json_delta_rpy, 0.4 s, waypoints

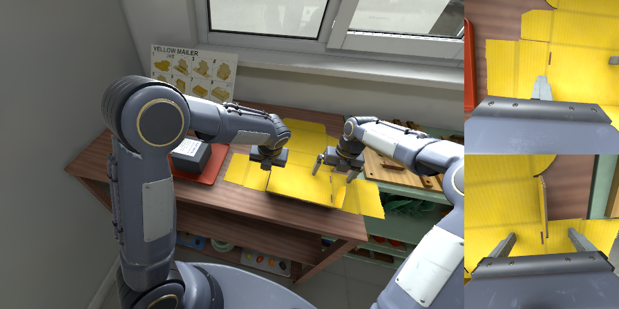R 560 -186 15, 0 0 -100, 4 -100 0, 110. L 490 48 55, 27 1 -96, 5 -100 0, 0. Base. Head 18 48. Camera 46 25 596, 64 21 -74, 32 -95 0

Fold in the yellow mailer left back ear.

{"right": {"position": {"x": -0.1, "y": -0.3, "z": -8.7}, "rotation": {"roll": 0.0, "pitch": 0.1, "yaw": 0.0}}, "left": {"position": {"x": 74.3, "y": 62.7, "z": -11.7}, "rotation": {"roll": -0.5, "pitch": 13.2, "yaw": -0.5}}, "base": {"forward": 0.0, "left": 0.2, "turn_left": 0.0}, "head": {"pan": -0.2, "tilt": 0.0}}
